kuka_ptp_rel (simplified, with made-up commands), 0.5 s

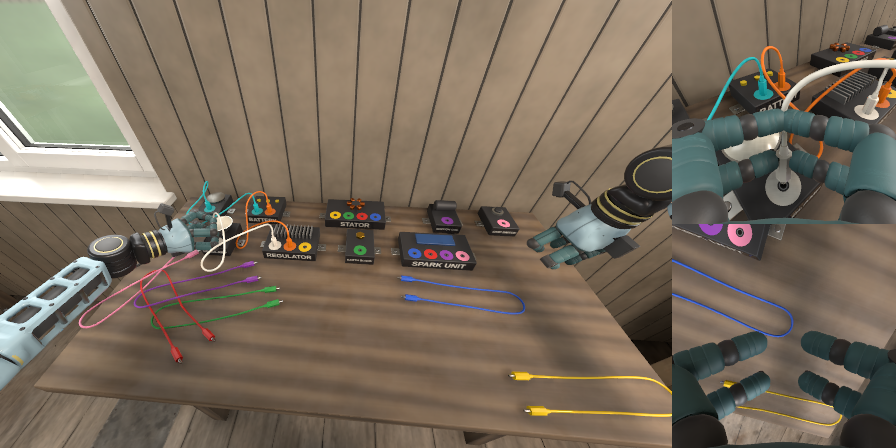R joints 51 68 -33 102 79 -102 94, 484 -377 147, 17 7 -98, 35 -94 0, 22, tips 19 -19 109, 19 20 109, -19 19 109, -19 -19 109. L joints 13 61 -18 82 140 -38 6, 596 348 80, 75 -63 -23, -64 -77 0, 0, tips 19 4 107, 19 -5 107, -19 -11 106, -19 11 106. Torso joints 641. Base. Camera 136 7 527, 73 6 -68, 8 -100 0

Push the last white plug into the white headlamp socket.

R: PTP_REL {A1 0.18, A2 -0.27, A3 -0.12, A4 -0.21, A5 -0.18, A6 -0.14, A7 -0.02}
R: GRIP(22.6)
L: PTP_REL {A1 0.13, A2 -1.34, A3 -0.10, A4 -1.44, A5 -0.32, A6 -0.62, A7 -1.13}
L: GRIP(0.3)
L: SET_middle({middle_x 0.0, middle_y 0.3, middle_z 1.0})
